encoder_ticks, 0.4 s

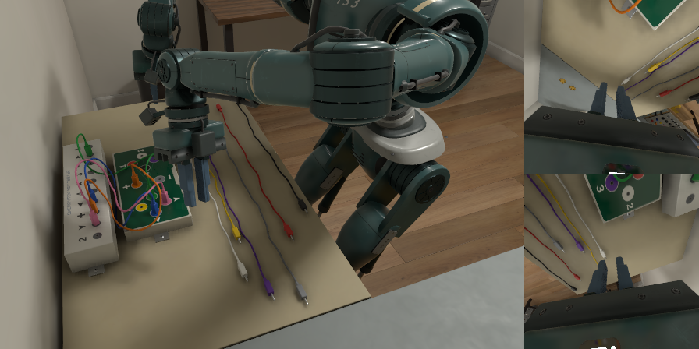R joints 106 34 -111 105 -89 89 -13, 450 -180 137, 6 -27 -96, 99 -12 9, 18. L joints 109 33 -113 105 -91 93 5, 459 205 152, 8 38 -92, -88 -40 -25, 18. Torso joints 367. Base. Camera 540 736 634, -27 -72 -64, -94 35 -1
3257,2430,783,3245,1038,3057,1900,18,3286,2426,758,3238,1014,3103,2099,18,367,0,0,2048

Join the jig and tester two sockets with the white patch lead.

3238,2384,708,3258,991,3131,1898,18,3255,2406,682,3271,988,3155,2023,18,368,0,0,2048
